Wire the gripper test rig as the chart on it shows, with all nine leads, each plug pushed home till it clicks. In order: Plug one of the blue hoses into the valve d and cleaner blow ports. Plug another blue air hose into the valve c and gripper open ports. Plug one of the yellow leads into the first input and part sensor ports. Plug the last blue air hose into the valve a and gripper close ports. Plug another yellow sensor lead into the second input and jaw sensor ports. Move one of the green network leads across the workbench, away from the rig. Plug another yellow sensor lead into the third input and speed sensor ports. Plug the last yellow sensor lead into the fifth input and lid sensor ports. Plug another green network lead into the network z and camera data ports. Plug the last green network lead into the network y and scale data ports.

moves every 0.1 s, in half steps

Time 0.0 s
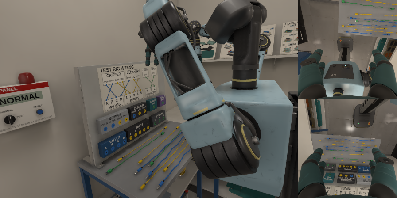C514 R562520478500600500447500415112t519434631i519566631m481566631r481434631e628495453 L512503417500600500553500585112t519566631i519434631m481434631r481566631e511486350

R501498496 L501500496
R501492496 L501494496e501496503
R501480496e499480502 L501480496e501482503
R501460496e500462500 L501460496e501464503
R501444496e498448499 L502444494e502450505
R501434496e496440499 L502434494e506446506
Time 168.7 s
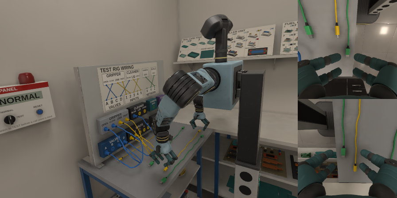C514 R585633539500600500419500558070t519456627i519542627m481543627r481458627e645565585 L509628431500600500580500440024t519520609i519480609m481480609r481520609e525524375

R410500575t500474509i500528509r500472509e447498513 L493422574
R398498585499502497500i500518502m500517502r500483502 L492426601
R393498590499502497500t500495500i500507500m500507500r500493500 L490428615
R392498592498502499500 L490422615
R392500592498502499500 L489416611
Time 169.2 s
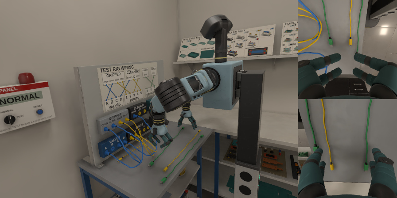C514 R564634556503600498419503559112t518434632i519566631m481566631r481434631e633566587 L507613451500600500580500440024t519520609i519480609m481480609r481520609e518529379

R394498590498502499500 L492412609
R395498588498502499500 L492416614
R396498586498502499500 L489428621
R402500580 L489442630e417528622
R419500567500502500500 L489456636
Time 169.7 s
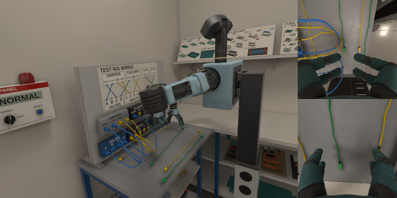C514 R543634573505600496420506560112t518434632i519566631m481566631r481434631e617566585 L504599474500600500580499440024t519520609i519480609m481480609r481520609e502536395

R442500550 L489462636
R471498528502500501500 L491466636
L491466636
R499498502 L492466637
L491466636
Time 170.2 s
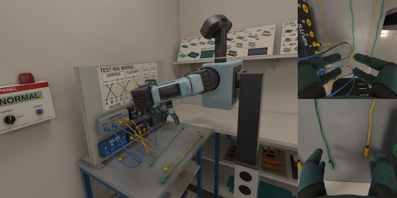C514 R537634578505600496420506560112t518434632i519566631m481566631r481434631e610566583 L501593498501600499580499440024t519520609i519480609m481480609r481520609e492539423

L489468634
L488470625e503490620
L492476603e507484600
L495482575
hold
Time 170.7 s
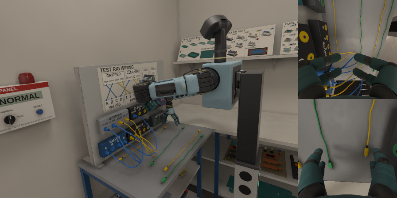C514 R537634578505600497420506560112t518434632i519566631m481566631r481434631e610566583 L499587522501600499580499440024t519520609i519480609m481480609r481520609e491538446

L499494516
hold
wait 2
L503500499
hold
L503500497
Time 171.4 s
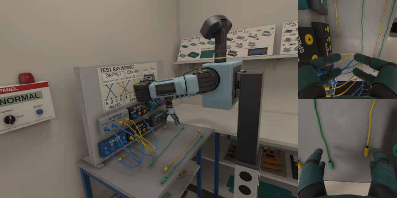C514 R537634578505600497420506560112t518434632i519566631m481566631r481434631e610566583 L498587524500600500580500440024t519520609i519480609m481480609r481520609e492537448

hold
hold
L501500496
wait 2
R489510494496500494500
R478524490493500491500
R475542493
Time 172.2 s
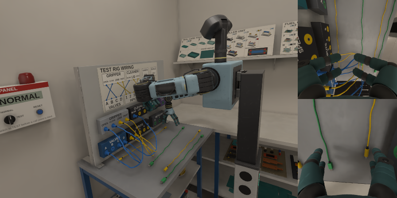C514 R536635577507600495420509560112t518434632i519566631m481566631r481434631e607566582 L498587524500600500580500440024t519520609i519480609m481480609r481520609e492537448

R479552499
R489552502e469508479
R498544499
R511530493
R523518483
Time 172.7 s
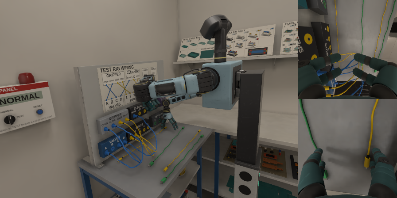C514 R533644577509599493421512560112t518434632i519566631m481566631r481434631e602568578 L498587524500600500580500440024t519520609i519480609m481480609r481520609e492537448

R532508475
R538502471500500500500
R540500471
R537498473
R526498479
